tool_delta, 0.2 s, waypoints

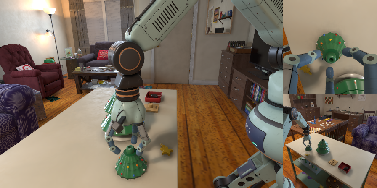R -38 304 406, 0 100 0, -74 0 67, 50, tips 0 -30 147, 34 19 146, -26 15 146. Base. Camera 1176, -1 34 94, 100 3 0

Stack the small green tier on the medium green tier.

R500500500500500500492t500505500i496498500m504498500
